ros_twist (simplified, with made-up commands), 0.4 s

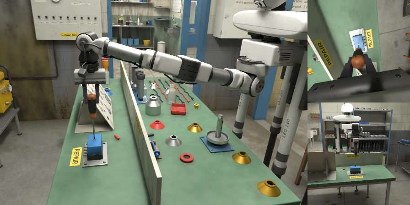R 914 -61 253, 0 0 -100, 99 -10 0, 31. Base. Camera 952 825 608, -29 -88 -38, -95 30 3

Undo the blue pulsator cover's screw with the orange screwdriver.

twist: {linear: {x: 0.000, y: -0.001, z: 0.008}, angular: {x: 0.00, y: 0.01, z: 1.88}}
gripper: {position: 0.021}
cmd_vel: {linear: {x: 0.000, y: 0.000}, angular: {z: 0.000}}
